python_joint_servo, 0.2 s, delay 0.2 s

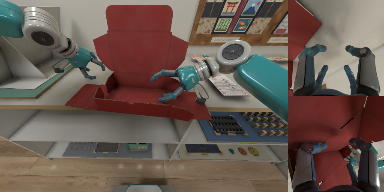R joints 22 19 -21 94 70 -72 -60, 448 -64 841, 10 81 -58, 0 58 81, 76, tips 0 -37 122, 51 0 123, 0 52 123, -59 0 122. L joints 67 54 -85 92 49 -42 -23, 588 235 854, 56 -16 -81, 13 99 -11, 66, tips 0 40 123, 40 0 123, 0 -40 123, -40 0 123. Torso joints 465. Base. Head 0 42. Camera 160 0 1065, 74 0 -67, 0 -100 0
right.servo_j([0.388, 0.324, -0.364, 1.634, 1.218, -1.259, -1.044])
right.gripper.move(0.076)
right.move_thumb(0.000, -0.037, 0.122)
right.move_index(0.051, 0.000, 0.123)
right.move_middle(0.000, 0.052, 0.123)
right.move_ring(-0.059, 0.000, 0.122)
left.servo_j([1.172, 0.945, -1.482, 1.614, 0.854, -0.738, -0.395])
left.gripper.move(0.066)
left.move_thumb(0.000, 0.040, 0.123)
left.move_index(0.040, 0.000, 0.123)
left.move_middle(0.000, -0.040, 0.123)
left.move_ring(-0.040, 0.000, 0.123)
torso.move(0.465)
base.move(0.000, 0.000, 0.000)
head.move(0.001, 0.732)

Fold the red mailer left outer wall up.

right.servo_j([0.377, 0.319, -0.369, 1.616, 1.219, -1.253, -1.058])
right.gripper.move(0.094)
right.move_thumb(0.000, -0.055, 0.123)
right.move_index(0.052, 0.000, 0.123)
right.move_ring(-0.052, 0.000, 0.123)
left.servo_j([1.124, 0.926, -1.483, 1.598, 0.791, -0.717, -0.369])
left.gripper.move(0.067)
left.move_thumb(0.000, 0.041, 0.123)
